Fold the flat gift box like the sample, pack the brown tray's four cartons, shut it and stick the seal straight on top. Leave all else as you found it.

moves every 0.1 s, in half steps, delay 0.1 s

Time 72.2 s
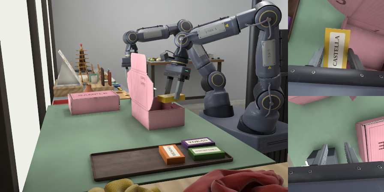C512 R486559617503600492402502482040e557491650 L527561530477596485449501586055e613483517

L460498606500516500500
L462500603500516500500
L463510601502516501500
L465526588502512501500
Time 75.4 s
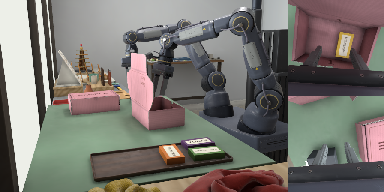C512 R486559617503600492402502482040e557491650 L516562555478597490454498589068e598486527

L542500399507470492500
L542500399507470492500
L543500398507468492500
L542498402507468492500
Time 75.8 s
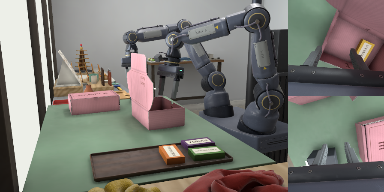C512 R486559617503600492402502482040e557491650 L525562534485599492436497577068e607484518

L542498399507468492500
L542498399508470491500
L541500401507470492500
L536498401507468492500
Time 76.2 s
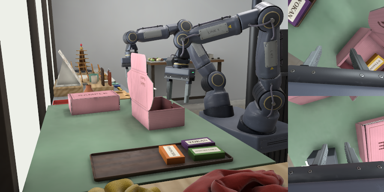C512 R486559617503600492402502482040e557491650 L534562513493600495420497560068e614484513

L529498401507466492500
L513498397506464494500
L497500397505462496500
L480500398502460497500
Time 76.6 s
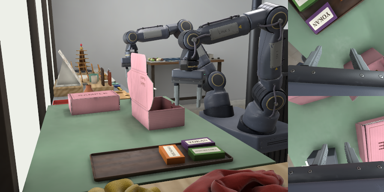C512 R486559617503600492402502482040e557491650 L539562492498600499408499539068e615485509

L465500401501458498500
L451500405500458500500
L444500408500458500500
L442508412499460502500
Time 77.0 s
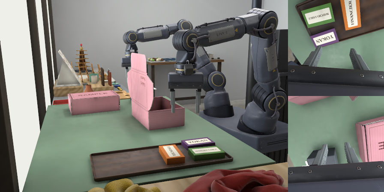C512 R486559617503600492402502482040e557491650 L533562471500600500400500510068e603491504

L447520416499462502500
L462550441499472502500
L479574467498484499500
L494556487
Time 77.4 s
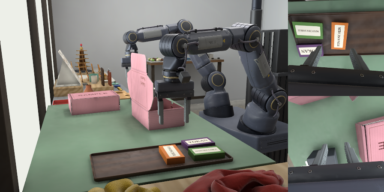C512 R486559617503600492402502482040e557491650 L522567455500600501401500484068e588503498

hold
hold
hold
hold
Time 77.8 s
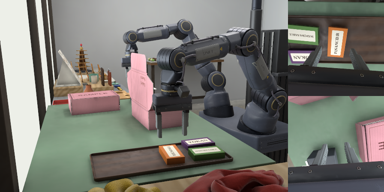C512 R486559617503600492402502482040e557491650 L521574453501600500402501481068e586505497

hold
L501498503
hold
L501498503
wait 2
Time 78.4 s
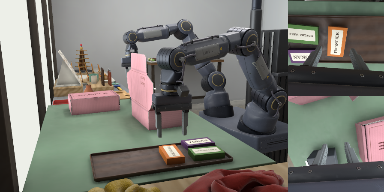C512 R486559617503600492402502482040e557491650 L521574454501600500402501482068e586505497

hold
L502534501
L501566503
L501576503
L502560501
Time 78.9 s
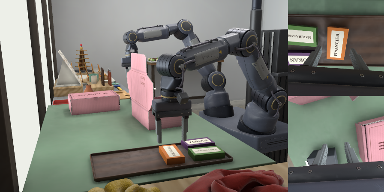C512 R486559617503600492402502482040e557491650 L521581454501600500402501482068e585506496

L502536501
L502512501
hold
L503498499499500502497
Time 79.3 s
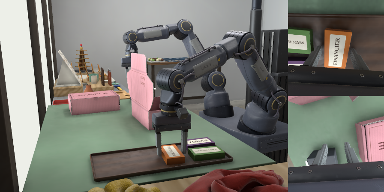C512 R486559617503600492402502482040e557491650 L521590454501600500402501482068e583508495

hold
hold
hold
L502498501500500500497
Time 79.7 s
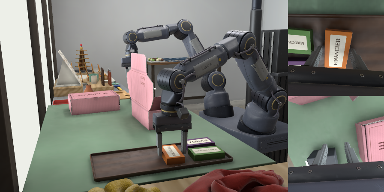C512 R486559617503600492402502482040e557491650 L521590454500600500402500482065e584507495

hold
L502498501500500500497
hold
L502498501500500500497
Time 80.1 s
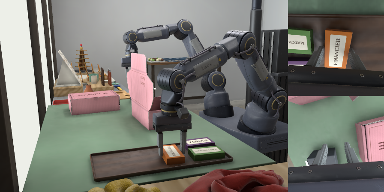C512 R486559617503600492402502482040e557491650 L521590454500600500402500482059e584507495

hold
L502498501500500500497
hold
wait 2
L500454500
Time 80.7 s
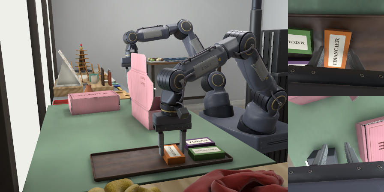C512 R486559617503600492402502482040e557491650 L521590454500600500402500482055e584507495

L502410501
L507386508500504500500
L514394520500508500500
L527416545500520500500
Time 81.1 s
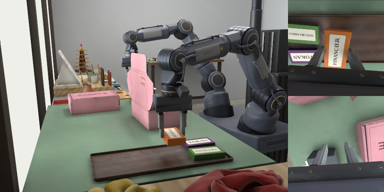C512 R486559617503600492402502482040e557491650 L522572455500600500401500484055e586504497

L543440569500532500500
L555466589500540500500
L557486593500544500500
L553498600501546498500
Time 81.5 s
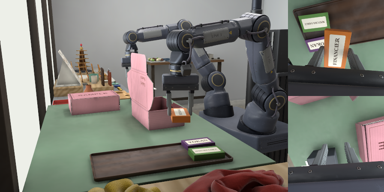C512 R486559617503600492402502482040e557491650 L530562470500600499400500506055e598493503

L545498602501544498500
L530498605500542500500
L513498609502542501500
L495498610503540499500
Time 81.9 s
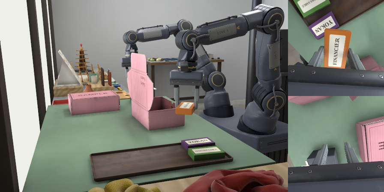C512 R486559617503600492402502482040e557491650 L538562491500600499407500538055e612486508

L480496606501536498500
L469496607500534500500
L464496606500534500500
L463498605500534500500
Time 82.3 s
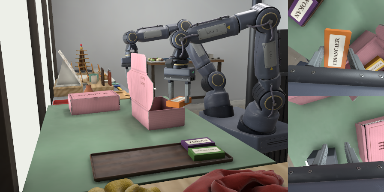C512 R486559617503600492402502482040e557491650 L533561513500600500420500560055e610485512

L463498605500532500500
L463496605502532501500
L465496602502532501500
L464498604502534501500e445518531
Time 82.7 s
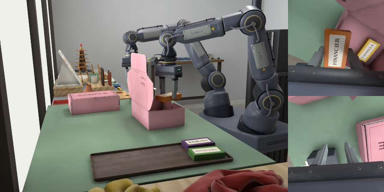C512 R486559617503600492402502482040e557491650 L524561535500600500437500577055e601486518

L465498602500532500500
L465498602500532500500
L466506600500532500500
L471534578502526501500
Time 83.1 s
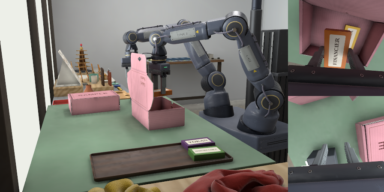C512 R486559617503600492402502482040e557491650 L516561557500600500457501590055e590490526

L481562558502518501500
L491584532502510501500
L498590511
L501578498
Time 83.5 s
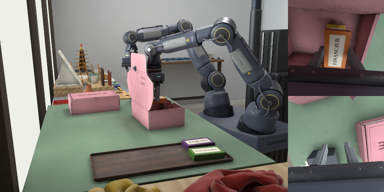C512 R486559617503600492402502482040e557491650 L512575567500600500468500595055e581496533

L502554497499500502513
L503526499
L503508499
hold
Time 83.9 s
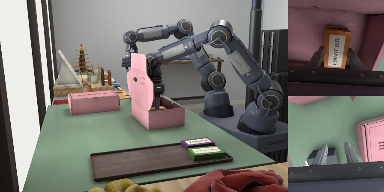C512 R486559617503600492402502482040e557491650 L512585567500600499468500595055e578498534

hold
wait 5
L502498497
hold
hold
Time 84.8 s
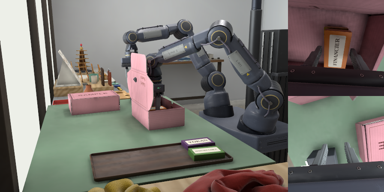C512 R486559617503600492402502482040e557491650 L512585567500600500468500595068e578498533

hold
L503454499
L504410498
L507390488
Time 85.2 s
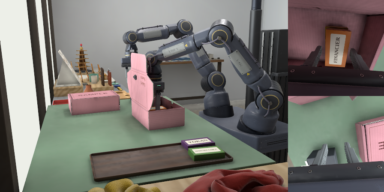C512 R486559617503600492402502482040e557491650 L512579567500600500468500595068e579497533

L514402471
L524434438
L536470410
L540492394501502498500
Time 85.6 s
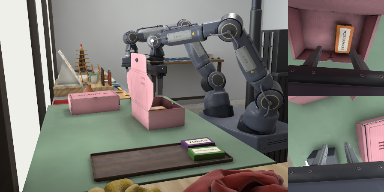C512 R486559617503600492402502482040e557491650 L516562558500600500468500595068e586492529

L541496392
L540498398
L541498397
L540500394
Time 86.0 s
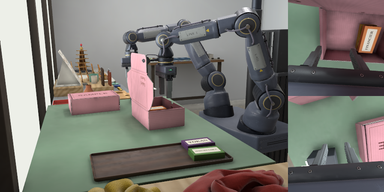C512 R486559617503600492402502482040e557491650 L524562537500600501469500595068e597488518

L540500394500502500500
L541500397
L541498397
L540498398497502501500
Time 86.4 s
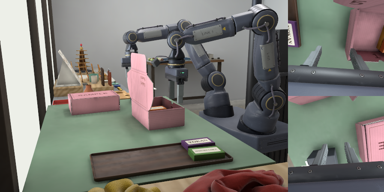C512 R486559617503600492402502482040e557491650 L532562514500600501470499595068e608486510

L540498398
L539498396
L536500396500502500500
L535506395500504500500
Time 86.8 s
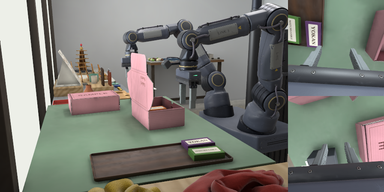C512 R486559617503600492402502482040e557491650 L540562493500600500471500596068e616486506

L530516404
L521548431498502499500
L512576463
L504560489
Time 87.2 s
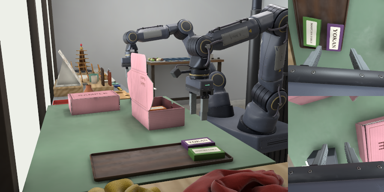C512 R486559617503600492402502482040e557491650 L546569476500600500473500596068e617487502

hold
hold
hold
hold
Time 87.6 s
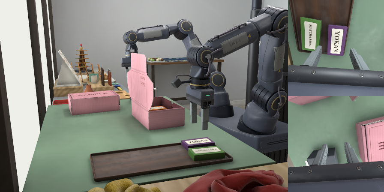C512 R486559617503600492402502482040e557491650 L546574475500600500473500596068e615488501

hold
L501500503
hold
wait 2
L502532501
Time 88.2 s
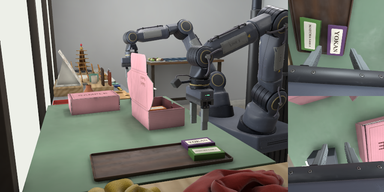C512 R486559617503600492402502482040e557491650 L546574475500600500473500596068e615488501

L502566501500502500500
L503576499
L503562499
L503534502
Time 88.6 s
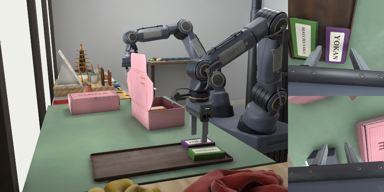C512 R486559617503600492402502482040e557491650 L546587475501600500474500597068e611490499

hold
L502500501
L502498501502500501497
L502498501502500501496
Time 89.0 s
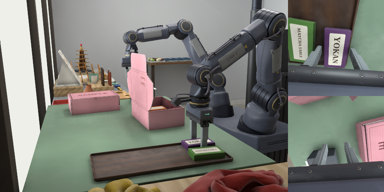C512 R486559617503600492402502482040e557491650 L546590475500600500474500597068e610491499

L500498500500500500500
L500498500500500500497
hold
L502498501500500500497
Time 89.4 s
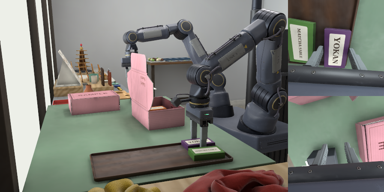C512 R486559617503600492402502482040e557491650 L546590475500600500474500597061e609491498

hold
L502500501500500500497
hold
L503500499500500500497
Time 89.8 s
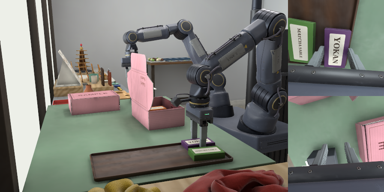C512 R486559617503600492402502482040e557491650 L546590475500600500474500597055e609491498

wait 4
L502456501
L502412501
L500386504499500502500
L499394513
